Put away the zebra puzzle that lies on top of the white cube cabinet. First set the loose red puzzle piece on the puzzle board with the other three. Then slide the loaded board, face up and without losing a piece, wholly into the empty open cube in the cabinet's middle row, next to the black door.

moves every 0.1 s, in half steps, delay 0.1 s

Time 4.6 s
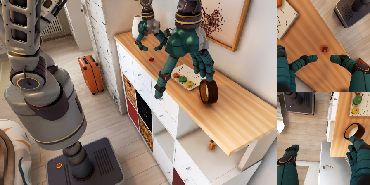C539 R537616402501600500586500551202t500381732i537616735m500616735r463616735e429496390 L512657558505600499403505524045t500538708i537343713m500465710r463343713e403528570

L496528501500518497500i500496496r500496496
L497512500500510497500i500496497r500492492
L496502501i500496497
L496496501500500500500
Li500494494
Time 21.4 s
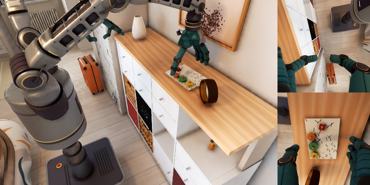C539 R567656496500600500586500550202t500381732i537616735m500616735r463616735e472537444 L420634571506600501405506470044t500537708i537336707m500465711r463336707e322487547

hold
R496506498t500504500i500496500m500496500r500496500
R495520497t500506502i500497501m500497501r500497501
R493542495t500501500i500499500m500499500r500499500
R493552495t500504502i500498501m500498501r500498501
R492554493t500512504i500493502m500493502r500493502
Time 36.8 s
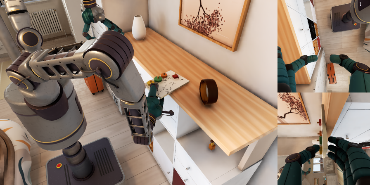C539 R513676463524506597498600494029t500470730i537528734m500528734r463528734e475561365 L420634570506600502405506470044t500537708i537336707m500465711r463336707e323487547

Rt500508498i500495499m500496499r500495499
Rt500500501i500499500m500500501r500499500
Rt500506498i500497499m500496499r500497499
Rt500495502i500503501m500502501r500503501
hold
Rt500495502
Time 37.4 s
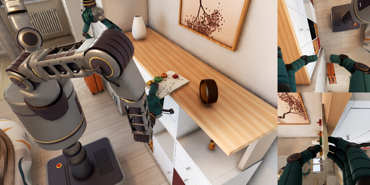C539 R514676465524507597498600493025t500473730i537526734m500526734r463526734e475560366 L420634570506600502405506470044t500537708i537336707m500465711r463336707e322487547

hold
hold
Rt500504500i500495500m500496500r500495500
Rt500505500
R497496500i500495500m500495500
Rt500505500i500495500m500495500r500495500
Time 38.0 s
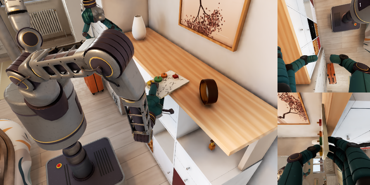C539 R514676465524507597498600493022t500474732i537523735m500524734r463524734e475560366 L420634570506600502405506470044t500537708i537336707m500465711r463336707e322487547

Rt500505500i500495500m500495500r500495500
Ri500495500m500495500r500495500
Rt500505500i500499500m500495500r500495500
Rt500504500m500495500r500501500
Rt500501500m500500499
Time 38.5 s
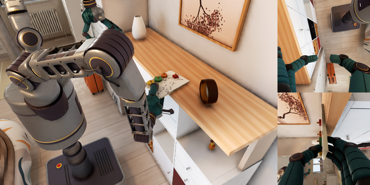C539 R514676464524507597498600493012t500479732i537519735m500519735r463519735e475560366 L420634570506600502405506470044t500537708i537336707m500465711r463336707e322487547

Rt500507497i500494498m500496498r500495498
Rt500516493i500489496m500491496r500489496
Rt500522489i500485495m500486495r500486495
Ri500487495
Rt500521490m500487495
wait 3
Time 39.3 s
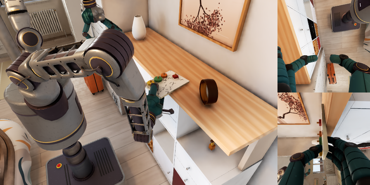C539 R514676465524507597498600493008t500481731i537518734m500518734r463517734e475560366 L420634570506600502405506470044t500537708i537336707m500465711r463336707e322487547

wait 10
R497486500
R494478499
R486470496
R474470490
R455476479
R436486471
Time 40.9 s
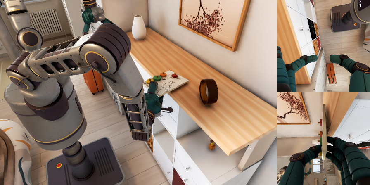C539 R512672463525508597498600492008t500481731i537518734m500517734r463517734e473555365 L420634570506600502405506470044t500537708i537336707m500465711r463336707e323487547

R417494464
R406496459
R400496454e485506468
R400496454
R400500454
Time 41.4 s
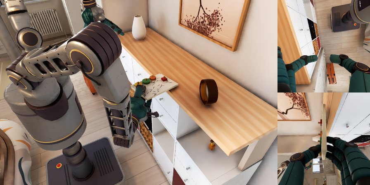C539 R492670454526508596498600492008t500481731i537518734m500517734r463517734e467552358 L420634570506600502405506470044t500537708i537336707m500465711r463336707e323487547

R404510456
R420538464
R440572473
R467602488
R488614497
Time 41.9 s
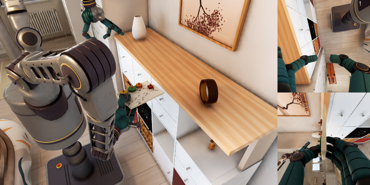C539 R471678444526508596498600492008t500481731i537518734m500517734r463517734e465561348 L420634570506600502405506470044t500537708i537336707m500465711r463336707e323487547

R497616502
R497614502
R496614501497502500500e514614502
R496614501
R497614500
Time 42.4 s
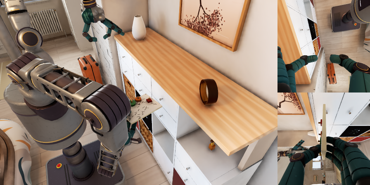C539 R470707443524505597499600495008t500481731i537518734m500517734r463517734e470594345 L420634570506600502405507470044t500537708i537336707m500465711r463336707e323487547

R497614500
R497614500
R498614501
R498614501e487600518
R498614501
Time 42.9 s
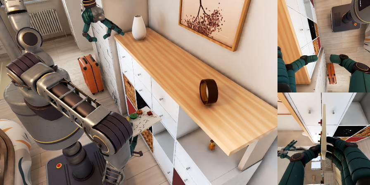C539 R469737443524504597499600496008t500481731i537518734m500517734r463517734e468624347 L420634570506600502405507470044t500537708i537336707m500465711r463336707e322487547

R498612501
R498610501
R498600501
R498588501
R500570500
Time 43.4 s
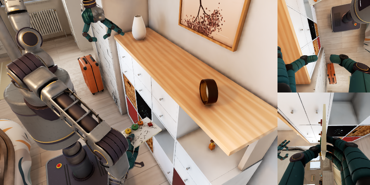C539 R469766443523504597498600496008t500481731i537518734m500517734r463517734e461652353 L420634570506600502405507470044t500537708i537336707m500465711r463336707e323487547

R500556500e482542517
R500538500
R498524501
hold
R499500498
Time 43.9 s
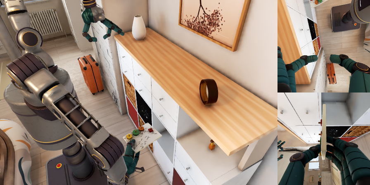C539 R469780444524506597498600495008t500481731i537518734m500517734r463517733e455664357 L420634570506600502405507470044t500537708i537336707m500465711r463336707e323487547

hold
hold
hold
R497498500i500487495r500490497 L496500501
R497504500e501510502 L496506501e505508503
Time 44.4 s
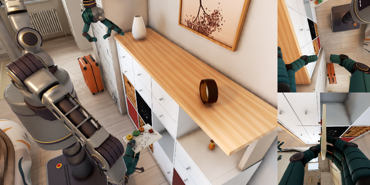C539 R469781443525507597498600493008t500481731i537518734m500517734r463517733e456663357 L420634570506600502405506470044t500537708i537336707m500465711r463336707e323487547

R497512500e501518502 L496514501e505518503
R498522501e501530502 L497524500e505530503
R498532501e498540501 L498532501e505538503
R498540501e497548502 L497542500e507544505
R498548501e494556502 L496550501e508546507
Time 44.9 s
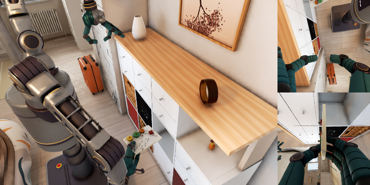C539 R469786443525508597498600493008t500481731i537518734m500517734r463517734e456668357 L420639570506600502405506470044t500537708i537336707m500465711r463336707e323492547

R498552501e492558503 L496552501e509546508
R497546500e494554502 L498546501e507546505
R497540500e498546501 L498540501e504546502
R497538500e502544499 L497540500e501546502
R498544501e498548501 L496546501e505548503
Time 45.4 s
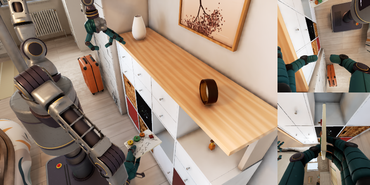C539 R469799443525507597498600493008t500481731i537518734m500517734r463517734e455681357 L420652570506600502405506470044t500537708i537336707m500465711r463336707e324504548

R498542501e498548501 L494544502e504546502
R498542501e498548501 L497542500e505546503
R498542501e498548501 L497542500e505546503
R500540500e498546501 L496542501e505546503
R500538500e500544500 L496540501e502544503
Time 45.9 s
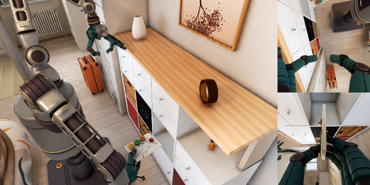C539 R469811443525507597498600493008t500481731i537518734m500517734r463517734e455693358 L420664570506600502405506470044t500537708i537336707m500465711r463336707e324515548

R497538500e498546501 L497540500e505544503
R497540500e498546501 L497542500e505544503
R498538501e499546498 L498540501e504544502
R500538500e499546498 L497540502e502546503
R497542500e498548501 L496542501e502546503
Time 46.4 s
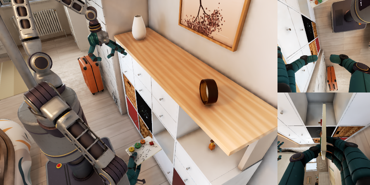C539 R469822443525507597498600493008t500481731i537518734m500517734r463517734e455704357 L420675570506600502405506470044t500537708i537336707m500465711r463336707e324526548

R497542500e498550501 L496544501e505546503
R498540501e498548501 L497542500e505546503
R498538501e500546500 L498540501e504546502
R498540501e500546500 L497542502e502546503
R498544501e498550501 L496544501e505546503
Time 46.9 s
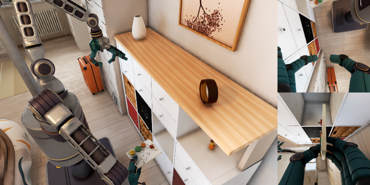C539 R469833443525507597498600493008t500481731i537518734m500517734r463517734e455715357 L420686570506600502405506470044t500537708i537336707m500465711r463336707e324538548

R500542500e498548501 L496542501e504546502
R500540500e498546501 L497540500e502546503
R500538500e500544500 L497540500e504546502
R498534501e502542499 L497538502e501544502
R497528500e505534496 L498530501e499544498
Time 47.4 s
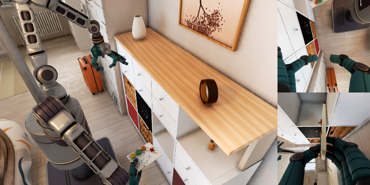C539 R469844443525507597498600493008t500481731i537518734m500517734r463517734e455727357 L420697570506600502405506470044t500537708i537336707m500465711r463336707e324549548

R497518500e503526498 L498518501e499532498
R499508498 L497508500
hold
R500498500
hold
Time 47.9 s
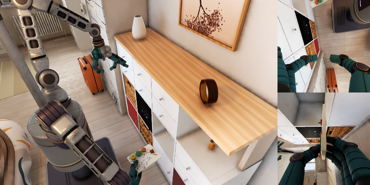C539 R469849443525507597498600493008t500481731i537518734m500517734r463517734e456732357 L420702570506600502405507470044t500537708i537336707m500465711r463336707e323555547

hold
hold
R507496505
R516498513
R531498524502502499500
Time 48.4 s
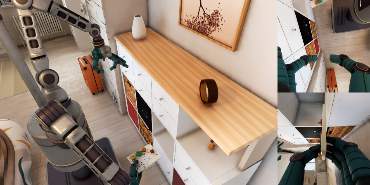C539 R471849444525507597498600493008t500481731i537518734m500517734r463517734e456732358 L420702570506600502405506470044t500537708i537336707m500465711r463336707e323555547

R543500535
R559500545500504497500
R570500552500504497500
R576500557502506499500
R581500561502506499500
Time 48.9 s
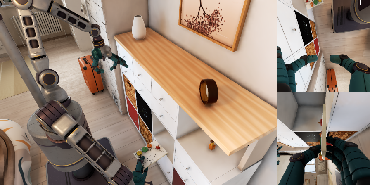C539 R484850454527506596498600494008t500481731i537518734m500517734r463517734e459733363 L420702570506600502405506470044t500537708i537336707m500465711r463336707e323555547

R583500562500508497500e517512548
R584502561500508497500
R581502561499508498500
R578502556500508500500
R563510547
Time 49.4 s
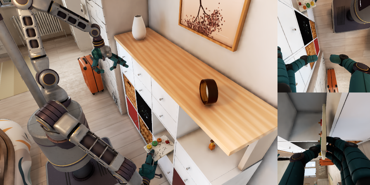C539 R505852469530505595498600495008t500481731i537518734m500517734r463517734e462737375 L420702570506600502405507470044t500537708i537336707m500465711r463336707e323555547

R547520534499506498500
R527526517
R512526506
R502524499
R497518500
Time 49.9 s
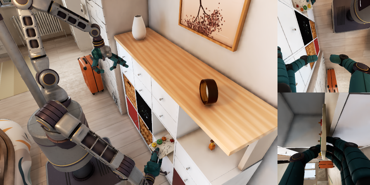C539 R514858476532505595499600496008t500481731i537518734m500517734r463517734e460745385 L420702570506600502405507470044t500537708i537336707m500465711r463336707e323555547

R499508498
hold
R500496500
hold
R498496501500502500500
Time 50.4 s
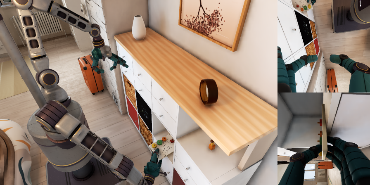C539 R514860476533505594499600495008t500481731i537518734m500517734r463517734e458748386 L420702570506600502405506470044t500537708i537336707m500465711r463336707e323555547

hold
hold
Rt500511495i500494498m500494498r500495498
Rt500499500i500499500m500499500r500499500
Ri500501500m500501500r500501500
Rt500499500i500502500m500502500r500502500
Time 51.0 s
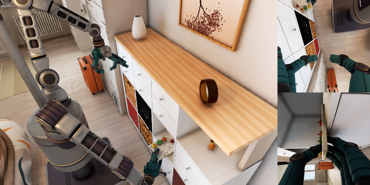C539 R514860476534505594498600495009t500480731i537518734m500518734r463517734e458748385 L420702570506600502405506470044t500537708i537336707m500465711r463336707e323555547

Rt500499500i500502500m500502500r500503500
Rt500498500i500502500m500503500r500503500
Rt500491500i500509500m500509500r500509500
R500496500t500491500i500510499m500511499r500511499
Rm500508500r500508500
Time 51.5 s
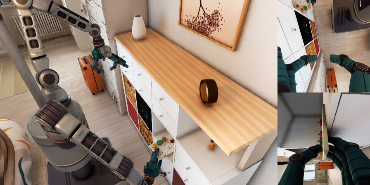C539 R514860476534505594499600495018t500477731i537523735m500523734r463522735e458748385 L420702570506600502405506470044t500537708i537336707m500465711r463336707e323555547

Rt500496500i500503500m500503500r500503500
Ri500500501m500499501
Rr500499500
Ri500499500
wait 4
R500498500
hold
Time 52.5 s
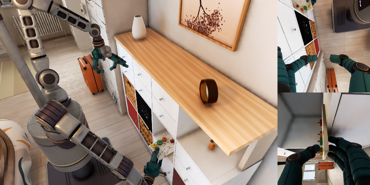C539 R514860476534505594499600495031t500469731i537529734m500529735r463529734e457748386 L420702570506600502405506470044t500537708i537336707m500465711r463336707e323555547

hold
hold
R488494492498504501500t500493500i500506500m500506500r500506500
R473490483495508504500t500488500i500511500m500512500r500511500
R451486470494516505500t500483500i500516500m500516500r500516500e514454438
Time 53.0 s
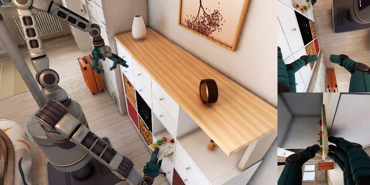C539 R513860475535506593498600495036t500467731i537532734m500531735r463532734e458747385 L420702570506600502405506470044t500537708i537336707m500465711r463336707e323555547

R435484463491522507500t500481500i500518500m500518500r500518500e506452421
R426480459490528510500t500481500i500519500m500518500r500518500e494454413
R433474464490530510500t500480500i500519500m500519500r500519500
R452470482490530510500t500480500i500519500m500519500r500519500
R477466500490530510500t500480500i500518500m500519500r500519500
